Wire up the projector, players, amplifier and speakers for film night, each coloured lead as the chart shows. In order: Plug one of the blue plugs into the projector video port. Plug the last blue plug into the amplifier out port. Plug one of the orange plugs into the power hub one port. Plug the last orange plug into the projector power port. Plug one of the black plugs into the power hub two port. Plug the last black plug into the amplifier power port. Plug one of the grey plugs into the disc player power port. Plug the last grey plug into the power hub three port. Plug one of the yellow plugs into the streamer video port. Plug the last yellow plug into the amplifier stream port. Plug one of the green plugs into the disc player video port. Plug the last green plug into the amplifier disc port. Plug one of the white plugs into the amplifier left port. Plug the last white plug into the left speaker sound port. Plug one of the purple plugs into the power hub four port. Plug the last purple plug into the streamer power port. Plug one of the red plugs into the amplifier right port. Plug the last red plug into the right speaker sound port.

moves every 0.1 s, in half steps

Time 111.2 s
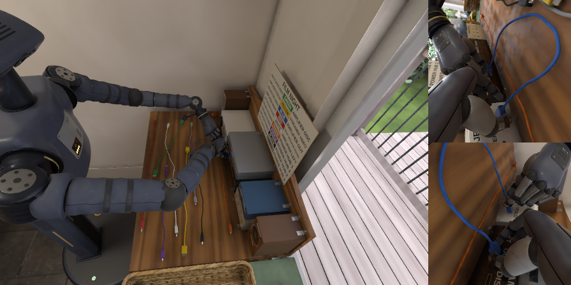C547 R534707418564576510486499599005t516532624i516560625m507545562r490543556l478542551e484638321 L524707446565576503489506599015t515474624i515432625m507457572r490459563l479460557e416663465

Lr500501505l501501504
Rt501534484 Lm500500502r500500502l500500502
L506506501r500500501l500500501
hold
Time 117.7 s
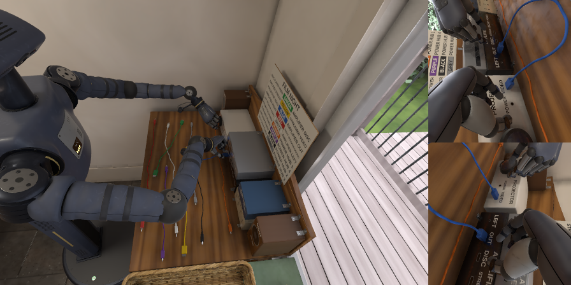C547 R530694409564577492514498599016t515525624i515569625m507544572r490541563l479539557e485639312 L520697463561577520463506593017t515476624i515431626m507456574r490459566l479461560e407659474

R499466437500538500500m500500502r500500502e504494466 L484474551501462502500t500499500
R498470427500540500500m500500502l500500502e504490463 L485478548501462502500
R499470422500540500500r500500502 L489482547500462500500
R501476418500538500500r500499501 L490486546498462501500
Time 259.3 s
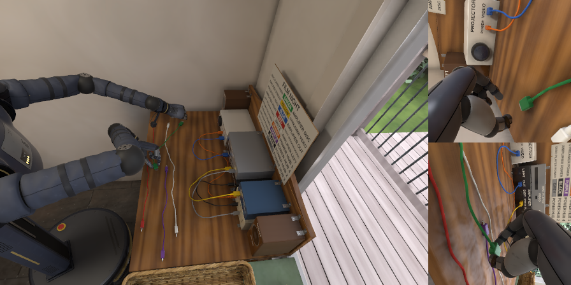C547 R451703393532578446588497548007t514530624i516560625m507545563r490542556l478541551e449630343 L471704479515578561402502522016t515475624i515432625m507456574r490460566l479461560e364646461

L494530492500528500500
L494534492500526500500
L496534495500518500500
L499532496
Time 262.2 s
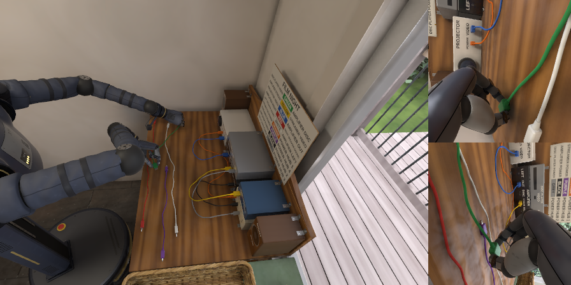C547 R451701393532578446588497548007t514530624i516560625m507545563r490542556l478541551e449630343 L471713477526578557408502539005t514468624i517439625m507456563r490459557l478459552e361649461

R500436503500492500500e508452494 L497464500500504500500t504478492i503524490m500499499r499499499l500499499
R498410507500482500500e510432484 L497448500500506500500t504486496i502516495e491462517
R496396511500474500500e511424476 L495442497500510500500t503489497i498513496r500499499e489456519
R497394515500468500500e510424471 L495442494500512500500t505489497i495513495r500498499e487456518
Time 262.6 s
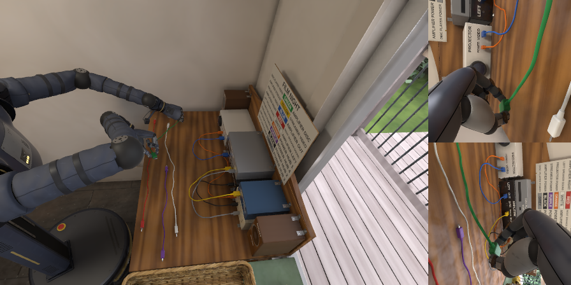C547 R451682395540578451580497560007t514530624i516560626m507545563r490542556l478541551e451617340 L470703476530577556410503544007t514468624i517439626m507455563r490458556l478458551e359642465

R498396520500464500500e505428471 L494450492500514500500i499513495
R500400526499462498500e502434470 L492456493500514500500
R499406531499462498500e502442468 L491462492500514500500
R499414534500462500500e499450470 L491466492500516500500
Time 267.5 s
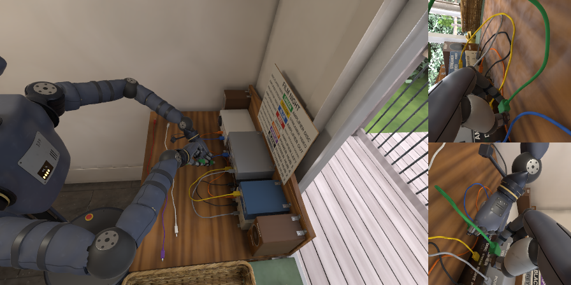C547 R506677383563577512486497599007t514530624i515560626m507545563r490543556l478542551e463621278 L518708405565576504489503599007t513469624i516439625m507455563r490457556l478458551e418646459

B533500498
B517500499
hold
Lt503487496
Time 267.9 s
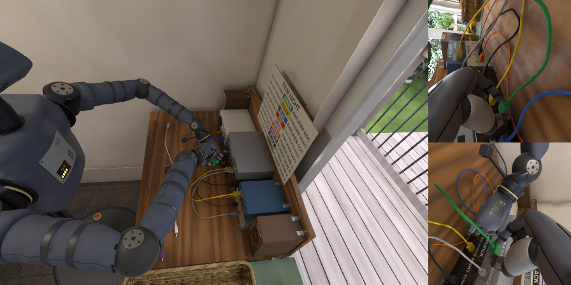C547 R516677383563577511486497599007t514530624i515560626m507545563r490543556l478542551e472620278 L527708405565576504490503599007t513469624i516439625m507455563r490457556l478458551e428646460

hold
hold
hold
hold
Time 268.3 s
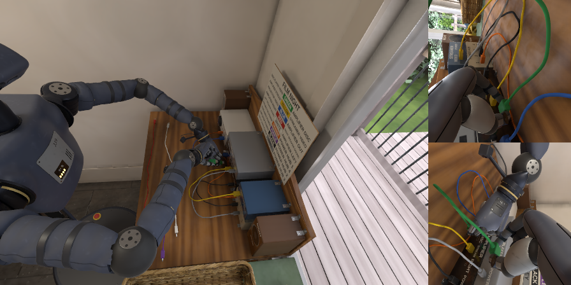C547 R515677383563577511486497599007t514530624i515560626m507545563r490543556l478542551e472620279 L526708405565576504490503599007t514469624i516439625m507455563r490457556l478458551e427646460

hold
hold
hold
L507500502
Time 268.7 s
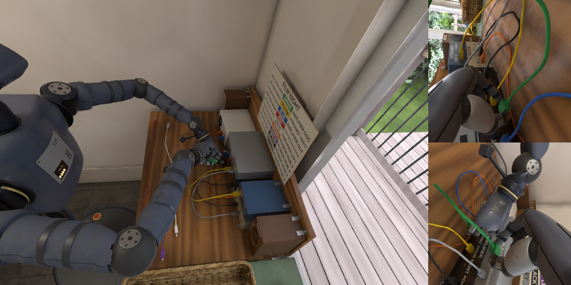C547 R514677383563576512486497599007t514530624i515560626m507545563r490543556l478542551e472620279 L526707405565576504490503599007t514469624i516439625m507455563r490457556l478458551e427646460

L515498503500498503500
L518498503500496503500
L518496503500496503500
L515498503
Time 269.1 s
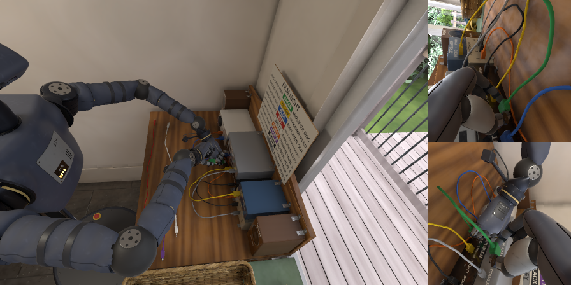C547 R514677383563576512486497599007t514530624i515560626m507545563r490543556l478542551e472620279 L529707406563577505488503599007t514469624i516439625m507455563r490457556l478458551e429646458

L515498503
L511500501
hold
Rt500513497
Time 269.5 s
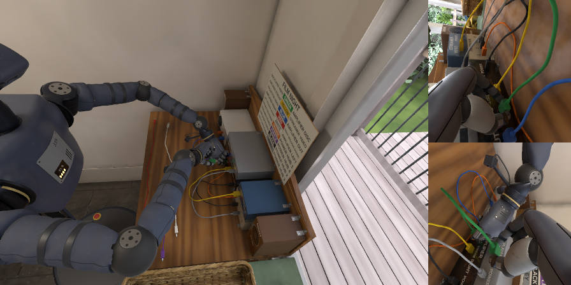C547 R515677383563576512486497599007t514530624i515560626m507545563r490543556l478542551e472620279 L532707406563577505488503599007t514469624i516439625m507455563r490457556l478458551e431647457

hold
L498500501
L501500502
L504500502
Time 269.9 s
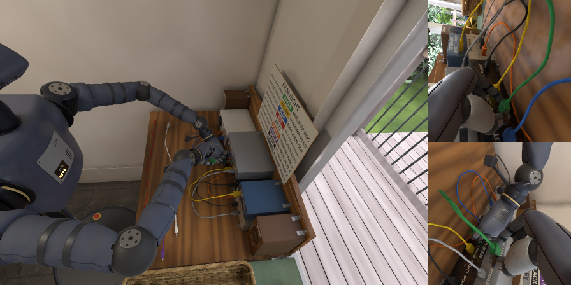C547 R514677383563576512486497599007t512531624i515560626m507545563r490543556l478542551e472620279 L532707407563577505488503599007t514469624i516439625m507455563r490457556l478458551e431647457

Rt503513496 L506498501
L506498501
L508498501
L510500503t501487496
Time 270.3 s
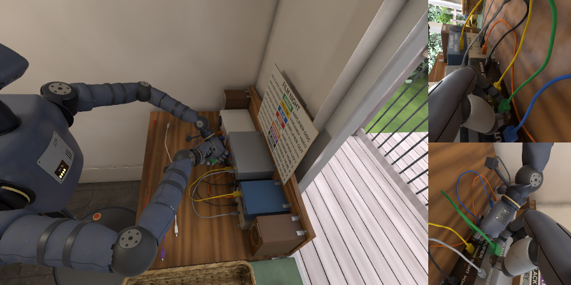C547 R514677383563576512486497599007t513531624i515560626m507545563r490543556l478542551e472620279 L533707407563578505488503599007t515469624i516439625m507455563r490457556l478458551e431647456

hold
Lt500485495i503515495
Lt500482494i503518494
Lt500480493i503521492
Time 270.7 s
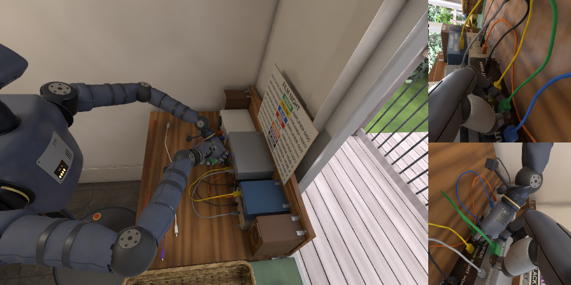C547 R514677383563576512486497599007t513531624i515560626m507545563r490543556l478542551e472620279 L534707407563578505488503599006t515468624i517439626m507455563r490457556l478458551e432648455

Lt501478492i503523491
Lt503471488i505529487
L507500502t504465484i506535482
L508498501t505465483i506535481
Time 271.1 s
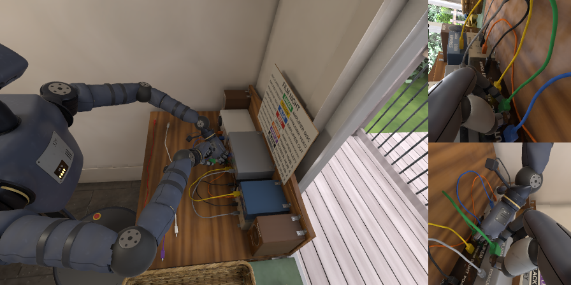C547 R514677383563576512486497599007t513531624i515560626m507545563r490543556l478542551e472620279 L534707407563578505488503599006t514468624i516440625m507455563r490457556l478458551e432648455

L512498503
L514498504t504465483
L514500504
L517498505
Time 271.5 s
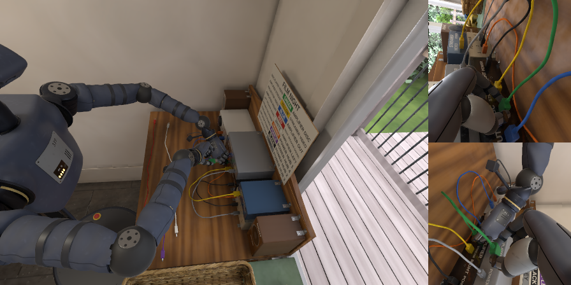C547 R514676383564576512486497599007t513531624i515560626m507545563r490543556l478542551e472620279 L534707407563578505488503599005t515467624i516439625m507455563r490457556l478458551e432648454

hold
hold
hold
L507498502t501481494i503519493
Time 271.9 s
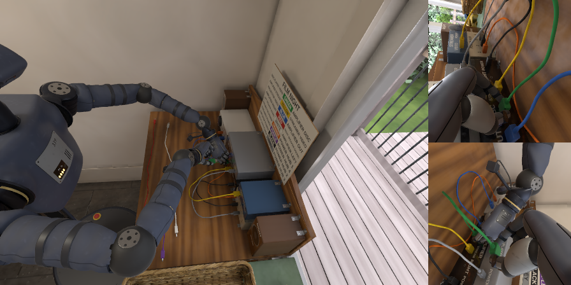C547 R514676383564576512486497599007t513531624i515560626m507545563r490543556l478542551e472620279 L535707407562578505488503599005t515467624i516439625m507455563r490457556l478458551e433648454

L502498499t501500500i500501500
L500498497t500501500i500499500
Lt500502500i499497500
L492500499t499503499i499497499
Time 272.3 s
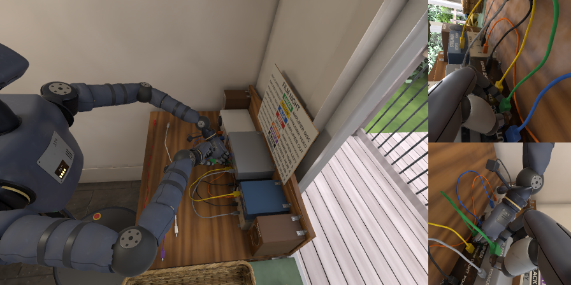C547 R515677383563576512486497599007t513531624i515560626m507545563r490543556l478542551e472620279 L535706407563578505488503599009t516470624i516437626m507455563r490457556l478458551e432648455

L480502498t499505500i499495500m500500502r500501502l500501501
L470504498m500502506r500504504l501503503e485488520
L470504498m499500506r500501505l500501504
L482500499m499500503r500501503l500501503
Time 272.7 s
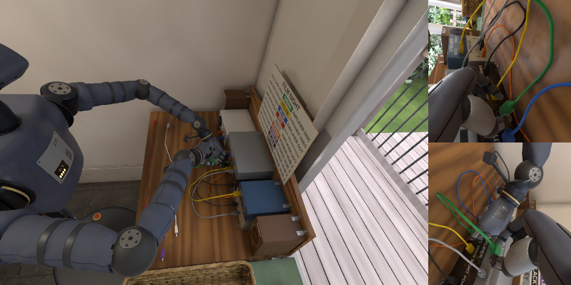C547 R514677383563576512486497599007t513531624i515560626m507545563r490543556l478542551e472620279 L530707406563577505487503599015t515475624i515432626m507456568r490459559l478461554e429646458

Lm500502504r500499504l500499504
L500500500m500502504r500500504l501501504
Lt500499500m500500505l501501504
Lm500500502r500500502
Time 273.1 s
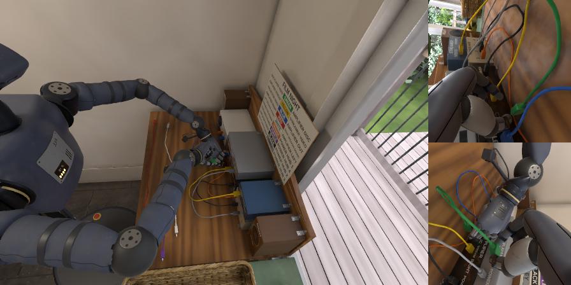C547 R515677383563576512486497599007t513531624i515560626m507545563r490543556l478542551e472620279 L529707406563577505487503599015t515475624i515432626m506457572r490459564l479461558e429646459

R504502492 Lm500499502
R511504481 Lr500501501
R521510465 Lr500501501
R530514454t503513497
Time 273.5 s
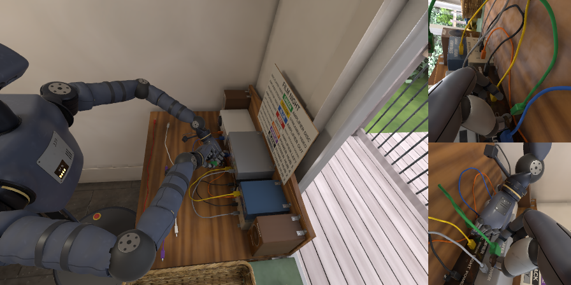C547 R517678379563576512486497599007t513531624i515560626m507545563r490543556l478542551e471621276 L529707406563577505488503599015t515474624i515432626m506457574r490459565l479461559e429646459

R533516445
R535514444
R533514448
R528512458502498499500
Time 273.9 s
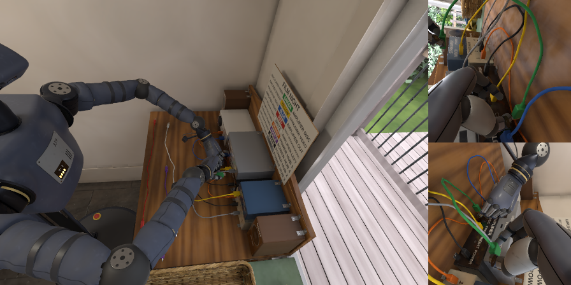C547 R524681368563576512486497599007t514530625i515560626m507545563r490543556l478542551e470620269 L529707406563577505488503599015t515474624i515432626m506457574r490460566l479461559e429646459

R519510469e496492485
R512506480500500500500e499492496
R504502492e500494500
hold
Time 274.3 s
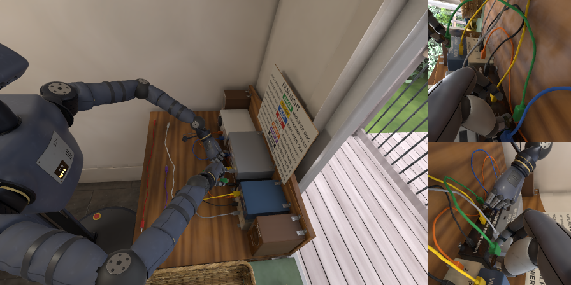C547 R527683363564576512485496599007t514530625i515560626m507545563r490543556l478542551e469618266 L529707406563577505488503599015t515474624i515432626m506457574r490460566l479461559e429645459

hold
hold
L490504510504488502500t500497500i500505499
L481508518507480502500i500506499
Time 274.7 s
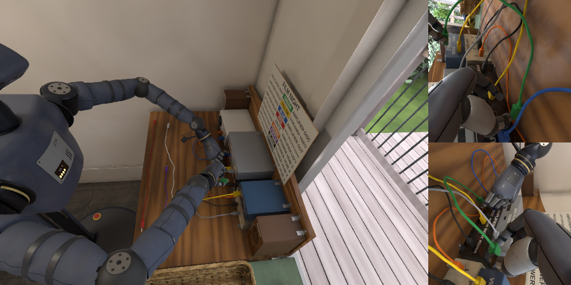C547 R527683363564576512485496599007t514530625i515560626m507545563r490543556l478542551e469618267 L527708408562578510482501598012t515473624i515434625m506457574r490460566l479461559e429644460

L484510512504486499500t501488497i502514496m500500498r500500498l500499498
L494516502t500498500i500502500m499500500r500500501l500499500
L502516496t501491498i501508498m500500499r500500499l500500499
L505508491t500504502i499494502m500500501r500500501l500500501
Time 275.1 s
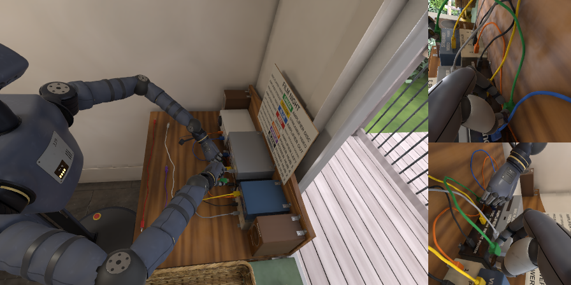C547 R527683363564576512485496599007t514530625i515560626m507545563r490543556l478542551e469618267 L526711409562577514478500598002t515466623i516442624m506457573r490460565l478461559e429642460

L507502487t500504501m500500501
L506500485t500505501i499494501
L507498487
L506500488t500501500
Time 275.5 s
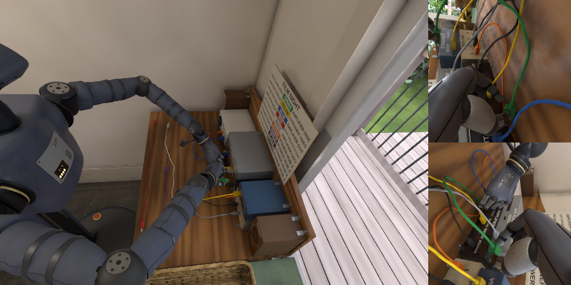C547 R527683363564576512485496599007t514530625i515560626m507545563r490543556l478542551e469618267 L528711405562577514478500598009t515471624i515436625m506456574r490460566l478461559e431642459

L503500490
Lt500499500
L492496496
L486496498e498484507
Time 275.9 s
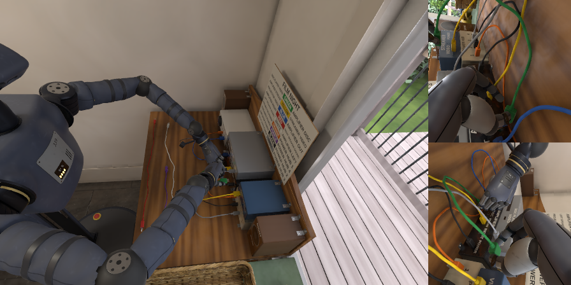C547 R527683363564576512485496599007t514530625i515560626m507545563r490543556l478542551e469618267 L527710404562577514478500598009t515470624i515436625m506456574r490460566l478461559e431641458

L484496500
L489496499
L493498501
L497498500
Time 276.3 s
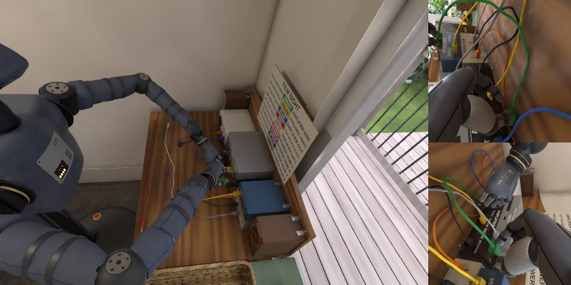C547 R527683363564576512485496599007t514530625i515560626m507545563r490543556l478542551e469618267 L525710404562577514478500598009t515470624i515436625m506456574r490460566l478461559e430639460

hold
hold
R500498500489500499500
R500500503478500497500
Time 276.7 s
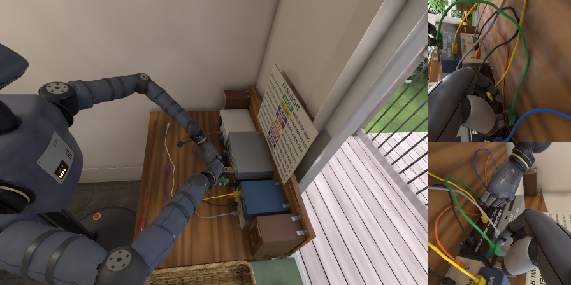C547 R527683363564576508485502599007t514530625i515560626m507545563r490543556l478542551e470617267 L525710404562577514478500598009t515470624i515436625m506456574r490460566l478461559e430639460

R498500507469500496500t502515495i502486495
R498500507463500496500t502513496i502487496
R499498506462500494500
R499500506462500494500
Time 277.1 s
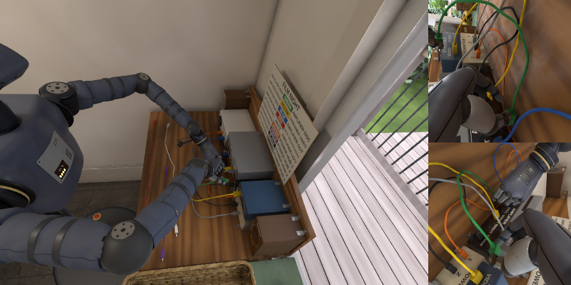C547 R527683364567574489486528595007t514531624i515560626m507545563r490543556l478542551e471611278 L525710404562577514478500598009t515470624i515436625m506456574r490460566l478461559e430639460

R498502504461500496500
R499500506461500496500
R499500506463500496500t502514496i503486495e500500558
R499502506466500496500t501513496i502487495
